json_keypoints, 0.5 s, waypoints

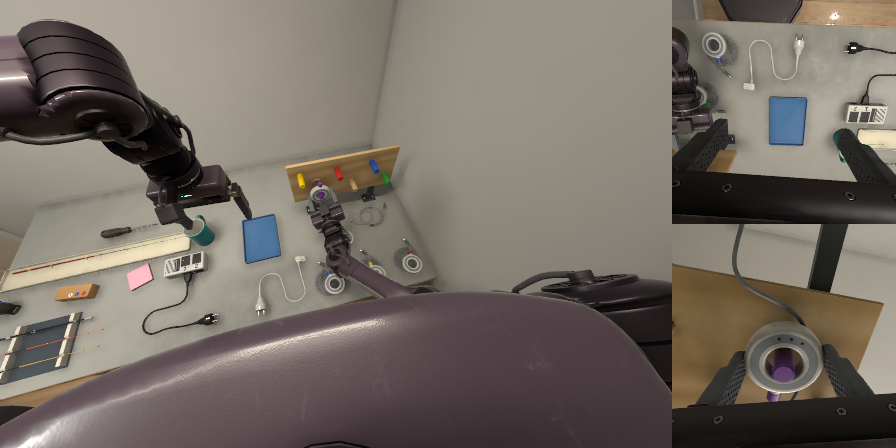R 625 -63 976, 100 8 0, -8 96 -26, 74. L 408 176 1243, 0 0 -100, 0 100 0, 110. Camera 121 -12 1639, 49 -10 -87, -21 -98 0
{"right": {"points": [505.5, -72.2, 976.5, 628.7, -108.2, 988.5, 621.6, -17.5, 963.9]}, "left": {"points": [408.4, 176.6, 1363.0, 408.2, 241.4, 1243.0, 408.2, 111.4, 1243.1]}}

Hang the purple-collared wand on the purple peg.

{"right": {"points": [510.9, -69.6, 968.9, 633.2, -104.6, 970.8, 628.2, -20.4, 966.6]}, "left": {"points": [408.4, 176.5, 1363.0, 408.0, 241.3, 1242.9, 408.4, 111.3, 1243.1]}}
